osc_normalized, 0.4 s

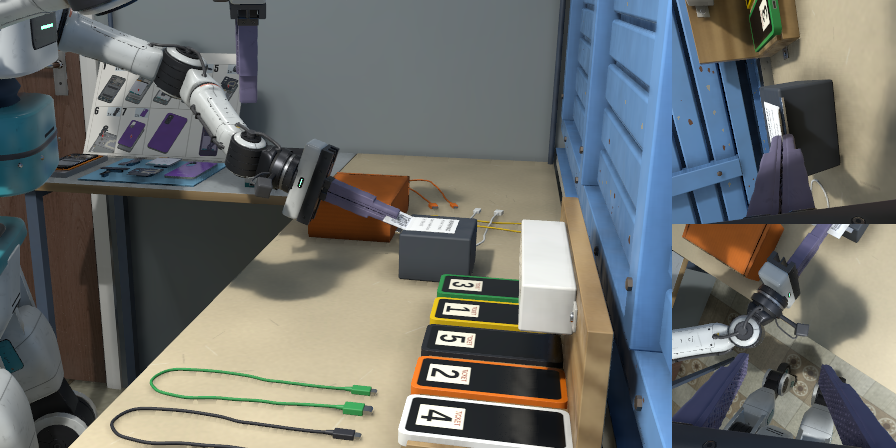R 439 -113 309, 0 34 -94, 0 -94 -34, 80. L 666 -81 86, 87 -37 -34, -31 13 -94, 0. Base. Camera 376 -1317 441, 15 95 -28, 99 -16 0

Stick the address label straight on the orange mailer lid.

[0.000, 0.000, 0.000, 0.000, 0.000, 0.000, -0.25, 0.000, -0.002, 0.055, 0.000, 0.000, 0.000, 1.00, 0.000, 0.000, 0.000]
